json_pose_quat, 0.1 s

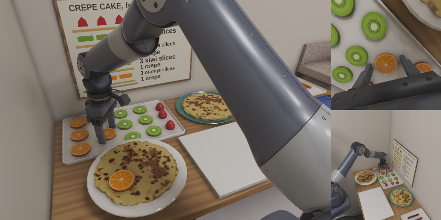R 632 49 18, 0 0 -100, -64 77 0, 71. Base. Camera 107 256 437, 64 -55 -53, -65 -76 -1
{"arm": {"position": [0.632, 0.049, 0.018], "rotation": [0.001, 0.340, -0.941, -0.001], "gripper": 0.071}, "base": [0.000, 0.000, 0.000]}

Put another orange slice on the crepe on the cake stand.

{"arm": {"position": [0.632, 0.050, 0.018], "rotation": [0.002, 0.340, -0.941, -0.001], "gripper": 0.068}}
